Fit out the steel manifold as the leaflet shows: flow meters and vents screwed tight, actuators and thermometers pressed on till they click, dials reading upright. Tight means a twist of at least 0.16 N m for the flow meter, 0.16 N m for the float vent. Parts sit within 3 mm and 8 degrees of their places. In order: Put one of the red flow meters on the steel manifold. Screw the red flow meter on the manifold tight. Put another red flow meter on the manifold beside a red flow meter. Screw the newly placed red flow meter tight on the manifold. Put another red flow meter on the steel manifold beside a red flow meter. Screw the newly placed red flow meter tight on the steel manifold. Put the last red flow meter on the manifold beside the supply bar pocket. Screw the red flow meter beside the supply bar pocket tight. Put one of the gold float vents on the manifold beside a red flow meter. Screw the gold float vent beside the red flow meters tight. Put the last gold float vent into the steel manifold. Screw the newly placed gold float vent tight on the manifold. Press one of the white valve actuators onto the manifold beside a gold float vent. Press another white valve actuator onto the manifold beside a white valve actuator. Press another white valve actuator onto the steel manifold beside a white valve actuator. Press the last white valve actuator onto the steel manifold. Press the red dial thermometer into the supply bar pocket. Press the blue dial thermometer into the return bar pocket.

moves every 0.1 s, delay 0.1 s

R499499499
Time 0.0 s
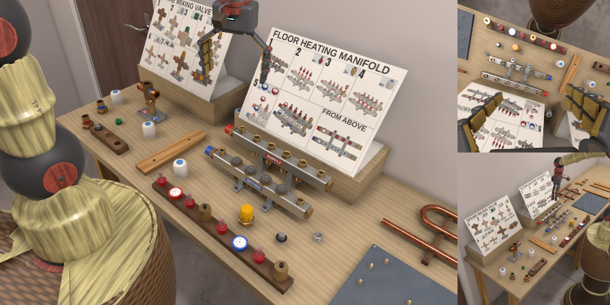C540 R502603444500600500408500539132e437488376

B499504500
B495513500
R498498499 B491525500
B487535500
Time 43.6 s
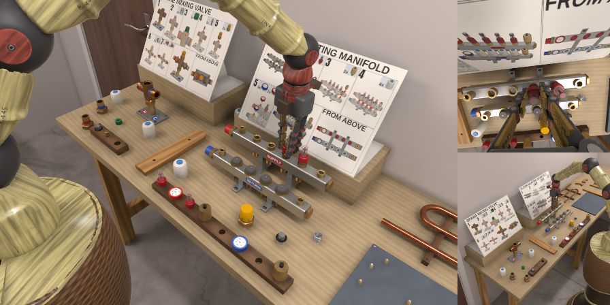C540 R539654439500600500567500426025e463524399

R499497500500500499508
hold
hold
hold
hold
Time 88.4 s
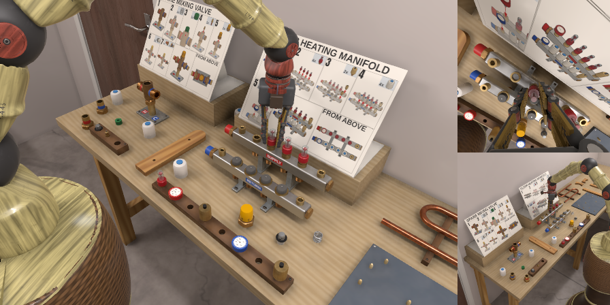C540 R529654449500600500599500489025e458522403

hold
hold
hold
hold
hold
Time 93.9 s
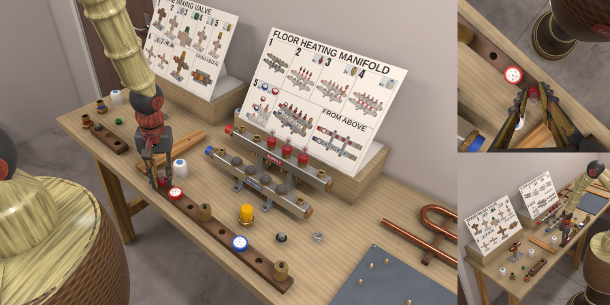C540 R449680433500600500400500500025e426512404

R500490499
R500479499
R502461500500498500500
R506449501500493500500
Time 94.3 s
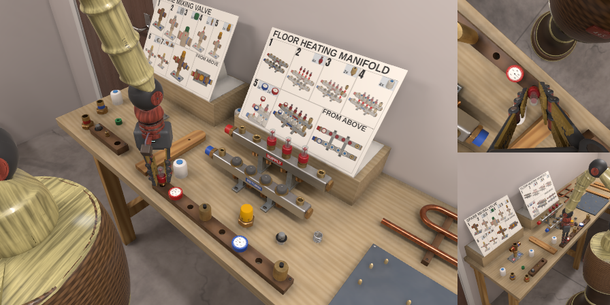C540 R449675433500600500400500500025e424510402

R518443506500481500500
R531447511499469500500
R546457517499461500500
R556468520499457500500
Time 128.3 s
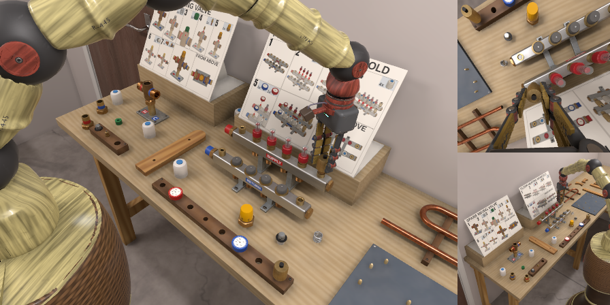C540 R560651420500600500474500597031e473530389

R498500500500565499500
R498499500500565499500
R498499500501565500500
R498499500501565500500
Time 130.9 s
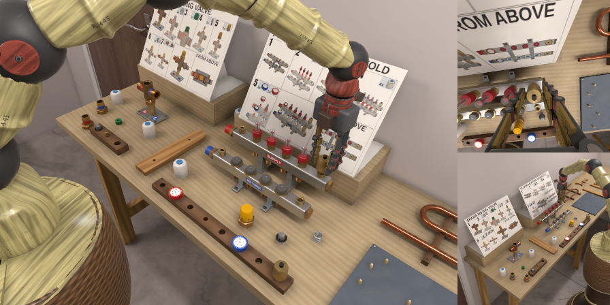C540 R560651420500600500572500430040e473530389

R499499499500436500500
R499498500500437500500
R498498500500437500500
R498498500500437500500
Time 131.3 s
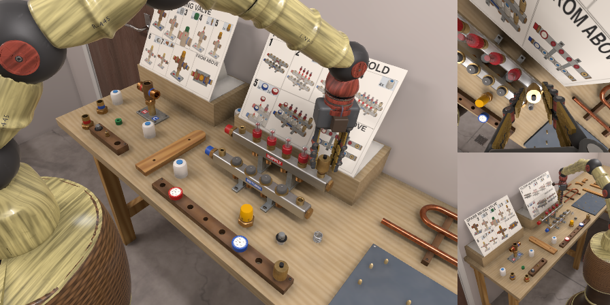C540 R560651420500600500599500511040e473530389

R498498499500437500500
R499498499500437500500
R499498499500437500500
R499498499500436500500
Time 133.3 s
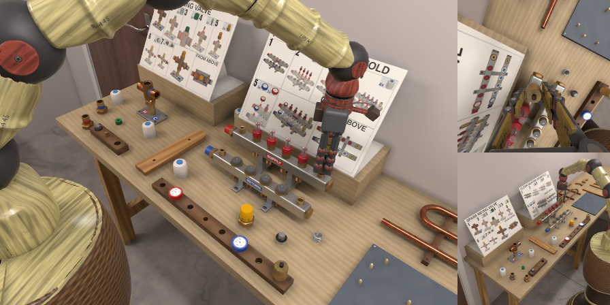C540 R560651420500600500482500402040e473530389

R498498499500488500500
hold
R499498499500513500500
R499498499500537500500
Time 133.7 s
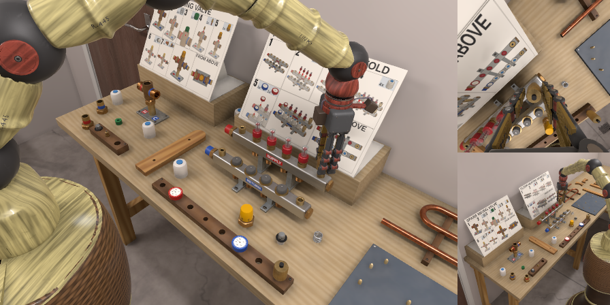C540 R560651420500600500511500401039e473530389

R498498499500556500500
R498498500500563500500
R498498500500564500500
R498498500500563500500
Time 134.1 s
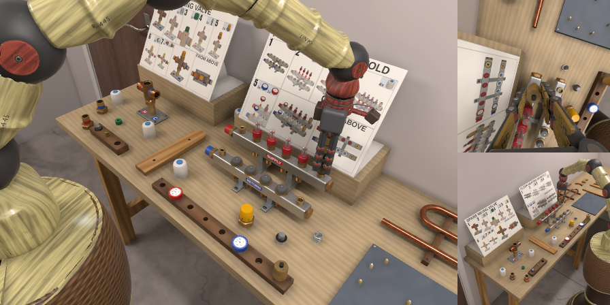C540 R560651420500600500438500421031e473530389

R498498500500563500500
R498498500500564500500
R498498500500564500500
R498498500501564500500
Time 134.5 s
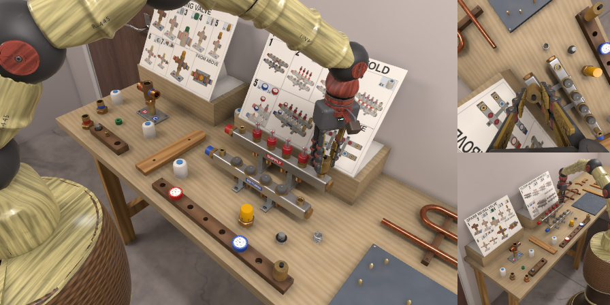C540 R560651420500600500401500487031e473530389

R498498500501564500500
R498498500501564500500
R498498500500563500500
R498498500500563500500
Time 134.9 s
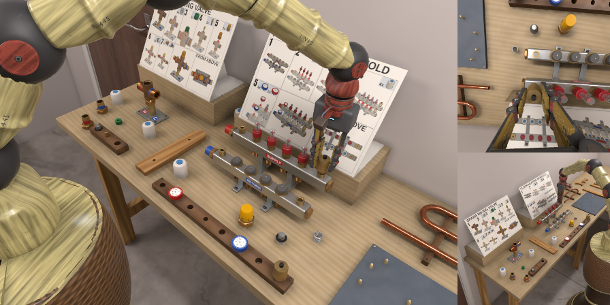C540 R560652420500600500428500569031e473530389

R498498500501564500500
R498498500501564500500
R498498500501564500500
R498498500501564500500
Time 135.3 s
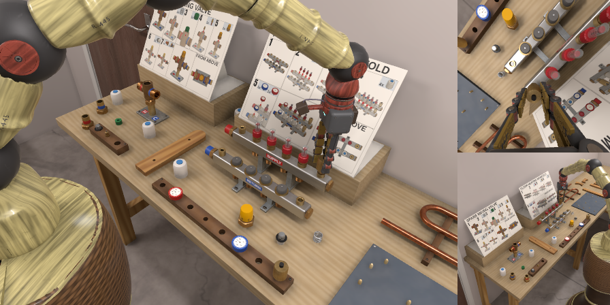C540 R560652420500600500508500600031e473530389

R498498500501564500500
R498498500501563500500
R498498500500563500500
R498498500500564500500
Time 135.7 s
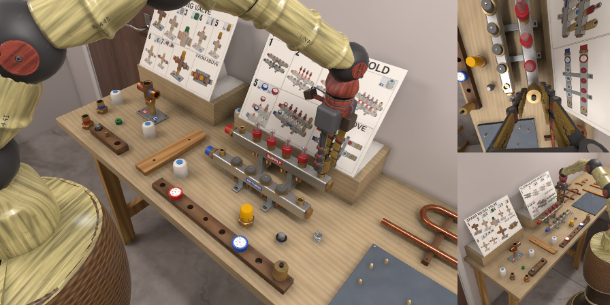C540 R560652420500600500588500547031e473530389

R498498500501564500500
R498498500501564500500
R498498500500564500500
R498498500500564500500
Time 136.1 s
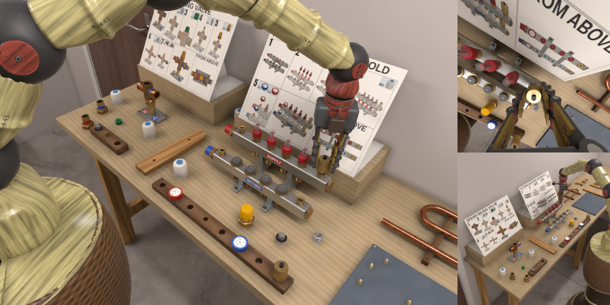C540 R560652420500600500596500472031e473530389

R498498500500552500510
R498498500500530500509
R498497500500512500500
hold
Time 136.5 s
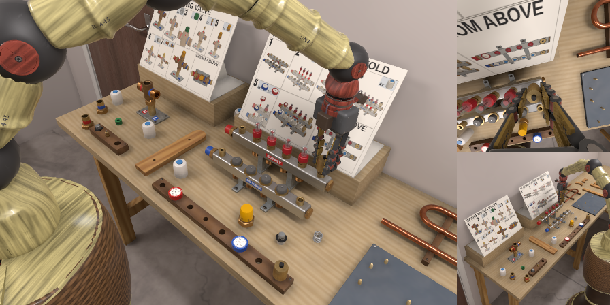C540 R560652420500600500555500417031e473530389

hold
R499498499
hold
hold
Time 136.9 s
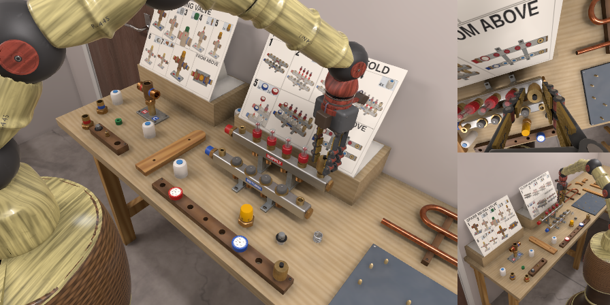C540 R560651420500600500553500415040e473530389

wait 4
R498498499
hold
hold
hold
R498498499500475499500
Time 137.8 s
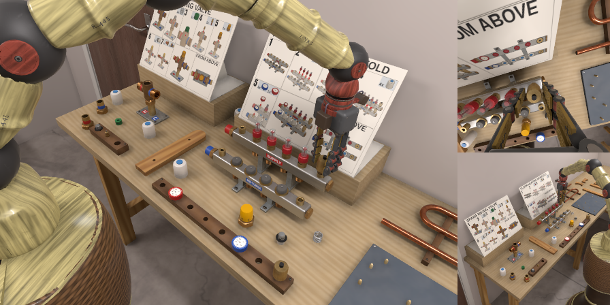C540 R560652420500600500553500415040e473530389

R498498499500451499500
R498497500500437500500
R499497500500437500500
R499498500500436500500
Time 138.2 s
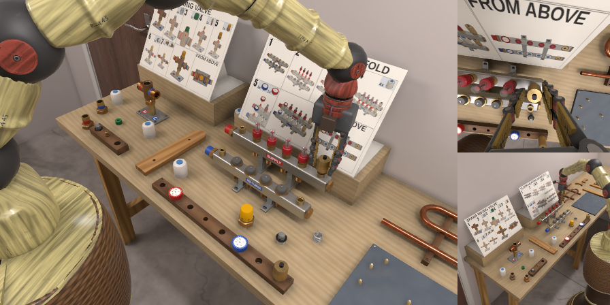C540 R559652420500600500589500455040e472530389

R499499499500436500500
R499498499500436500500
R499497499500437500500
R498498499500437500500
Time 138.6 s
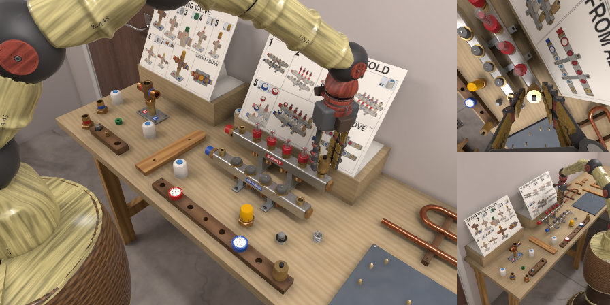C540 R560652420500600500591500541040e473530389

R498498499500436500500
R498498499500436500500
R499498499500436499500
R499498499500437499500
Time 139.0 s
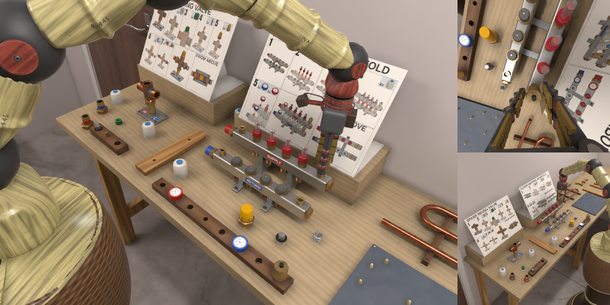C540 R560652420500600500525500597040e473530389

R498498499500437500500
R499497500500437500500
R499498500500436500500
R498498499500436499500
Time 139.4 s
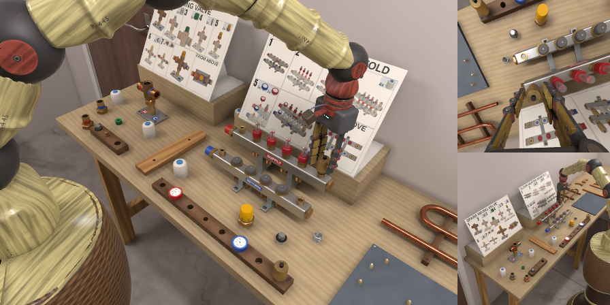C540 R560651420500600500441500581040e473530389

R498498499500436499500
R498498499500437499500
R499498500499437500500
R499498500499436500500
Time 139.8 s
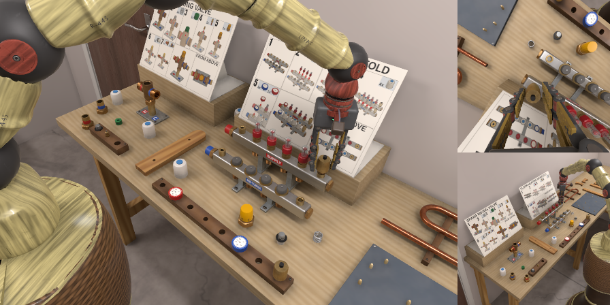C540 R560652420500600500400500494040e473530389

R499498500500436500500
R498498499500436500500
R498498499500437499500
R498498499500437499500
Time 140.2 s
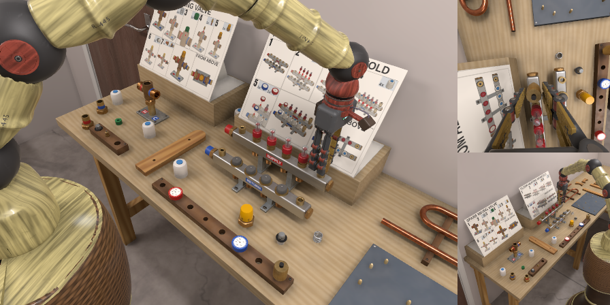C540 R560652420500600500442500418040e473530389

R498498499500440500460
R499498500500458500500
R499498500500480500500
R498498499500494500500
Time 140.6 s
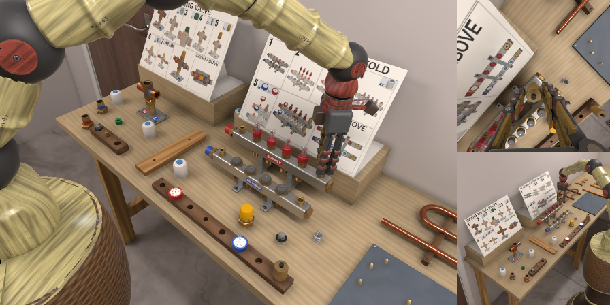C540 R560652420500600500505500400040e473530389

R498497499500503500500
R498497499501524500500
R498498500501548500500
R498498499500561500500
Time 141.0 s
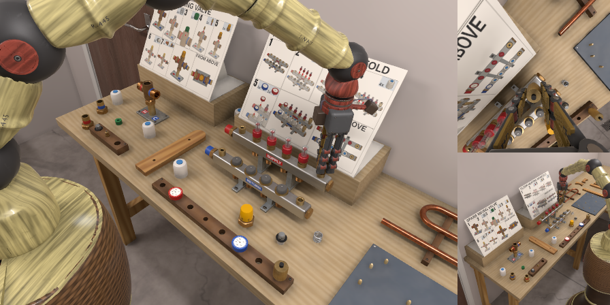C540 R560652420500600500499500400032e472530389

R498498499500564500500
R498498499500564500500
R498498499500564500500
R498498499500563500500
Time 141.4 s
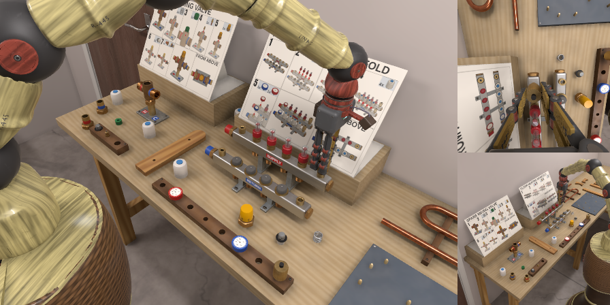C540 R560652420500600500423500437031e472530389

R498498499500563500500
R498498499501564500500
R498497498501564500500
R497497498501564500500
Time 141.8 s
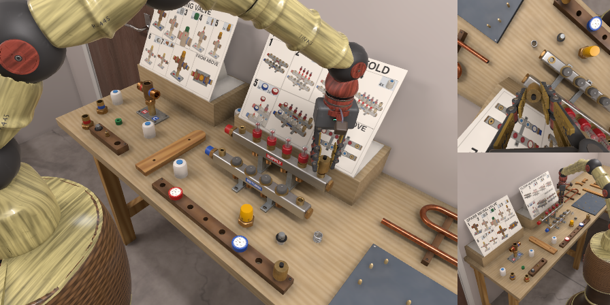C540 R560652420500600500405500531031e472530389

R497497499500564500500
R497497499500564501500
R497497499500563501500
R497497499500563501500
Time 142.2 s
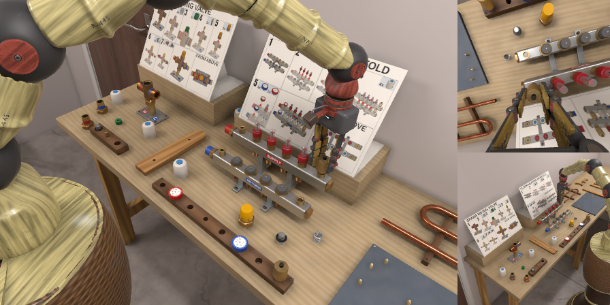C540 R560652420500600500454500589031e472530389

R497497499501564501500
R497497499501564500500
R497497500501564500500
R497497500501563500500
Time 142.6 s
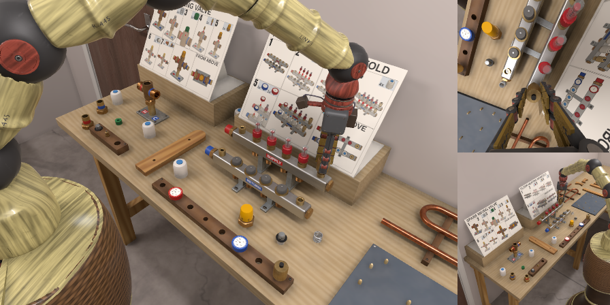C540 R560652420500600500540500592031e472530389

R497497500501563500500
R497497500501564500500
R497497500501564500500
R497497500501564500500
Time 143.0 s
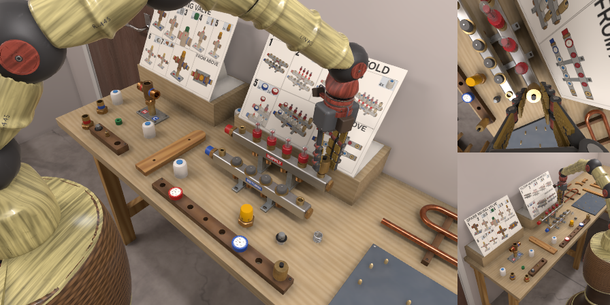C540 R560652419500600499596500527031e473530389

R497497500501564499500
R498497500501564499500
R498497500501560499510
R498497500500541500509
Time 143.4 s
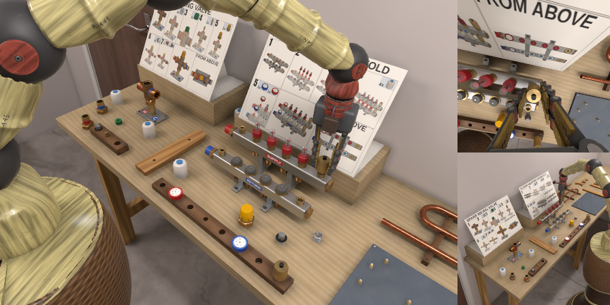C540 R560652419500600500581500442031e472530389

R498497500500520500500
R498497500500506500500
hold
hold
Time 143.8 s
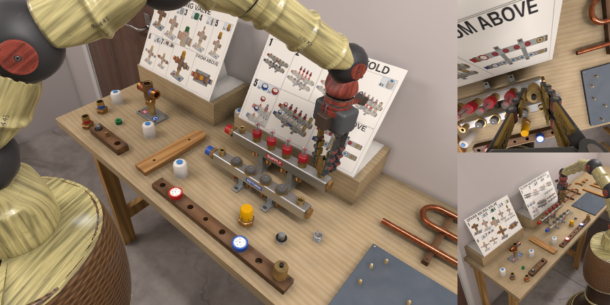C540 R560652420500600500553500415033e472530389

hold
hold
hold
hold
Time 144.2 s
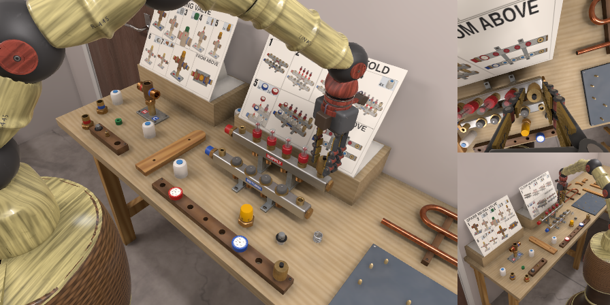C540 R560652420500600500553500415040e473530389

hold
R498498499500476500500
R499498500500451499500
R499498500500437499500
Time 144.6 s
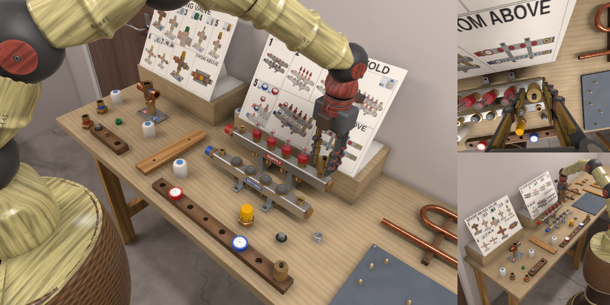C540 R560652420500600500570500428040e473530389

R498498499500437500500
R498498499500437500500
R499498499500436500500
R499498499500436500500
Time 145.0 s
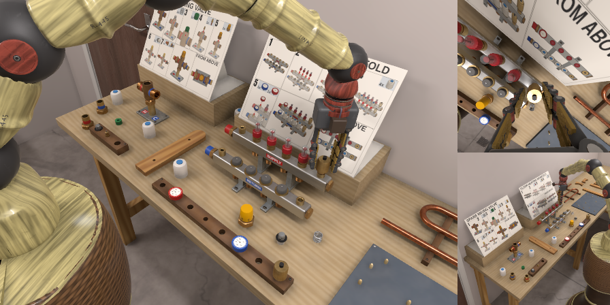C540 R560652420500600500600500508040e473530389

R499498499500437500500
R498498499500437500500
R498498500500440499460
R498498500500459499500
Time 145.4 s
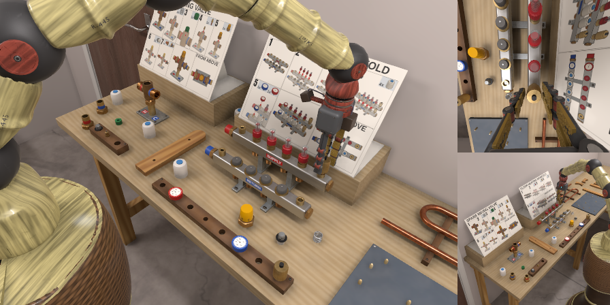C540 R560652420500600500557500583040e473530389

R499498499500480500500
R499497499500494500500
R499498499500501500500
R498498500500519500500
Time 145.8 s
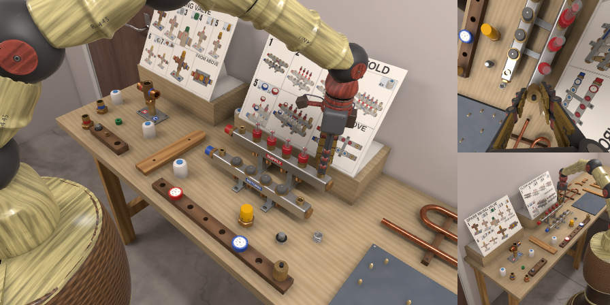C540 R560652420500600500531500595032e473530389

R498498499500537500500
R498498499500548500500
R498498499500550500500
R498498499500550500500
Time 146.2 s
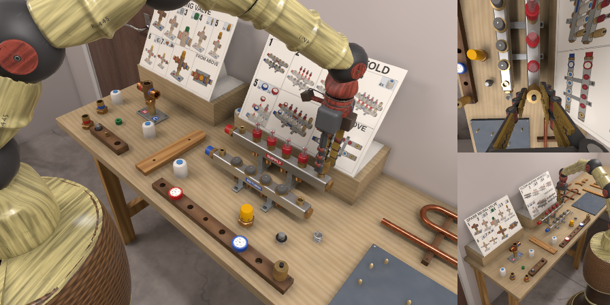C540 R560652420500600500574500567031e473530389

R498498499500550500500
R498498499500550500500
R498498499500549500500
R498498499500542500500
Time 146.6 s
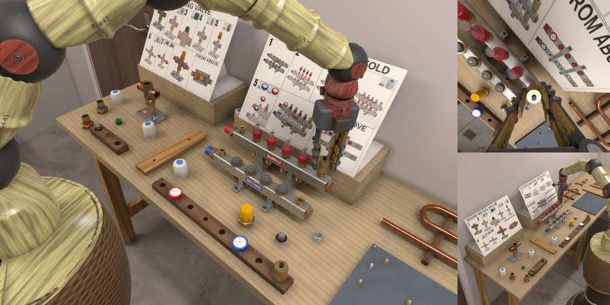C540 R560652420500600500600500505031e473530389

R498498499500533500500
R498498499500520500500
hold
hold
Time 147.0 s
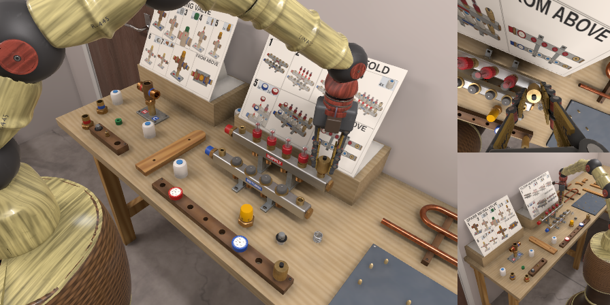C540 R560652420500600500594500467031e472530389

hold
R498498499500501500510
R498498499500501500509
hold
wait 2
